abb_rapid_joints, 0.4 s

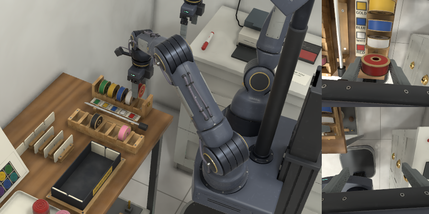R joints -10 -1 -5 100 -20 84 9, 361 -274 285, 0 0 -100, 0 -100 0, 110. L joints -33 50 4 82 -22 62 45, 460 -68 110, 0 1 -100, -7 -100 -1, 57. Torso joints 475. Base. Camera -90 1312 1407, 23 -70 -68, -92 -38 7
T_ROB_R: MoveAbsJ [-10.5,-1.2,-4.6,100.1,-20.2,83.7,8.5], vmax, fine, tool0;
T_ROB_R: g_MoveTo 110.0;
T_ROB_L: MoveAbsJ [-33.4,50.3,4.3,81.6,-22.4,62.4,45.2], vmax, fine, tool0;
T_ROB_L: g_MoveTo 57.2;
Set_torso [475.3];
Set_base [0.0,0.0,0.0];

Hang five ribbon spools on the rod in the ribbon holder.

T_ROB_R: MoveAbsJ [-10.5,-1.2,-4.6,100.0,-20.2,83.7,8.5], vmax, fine, tool0;
T_ROB_L: MoveAbsJ [-32.7,52.5,5.2,83.3,-24.1,58.8,47.2], vmax, fine, tool0;
T_ROB_L: g_MoveTo 52.3;
